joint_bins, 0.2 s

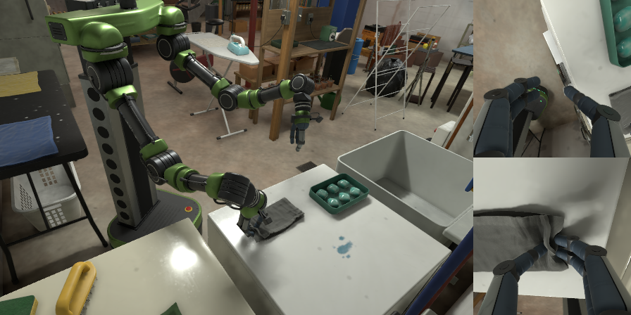R joints 24 41 73 45 -100 115, 684 -388 18, 4 7 -100, -56 -83 -8, 11, tips 0 -15 145, 12 12 147, -12 12 147. L joints -13 57 63 32 -93 135, 745 11 127, 0 0 -100, 38 -93 0, 37, tips 0 28 145, 12 -26 146, -12 -26 146. Torso joints 493. Camera 808 -1009 744, -24 78 -58, 94 33 5

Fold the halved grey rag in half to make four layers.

127 128 127 128 129 128 0 128 130 128 128 126 128 128 126 128 128 128 128 128 128 128 76 128 128 128 128 128 128 128 128 128 128
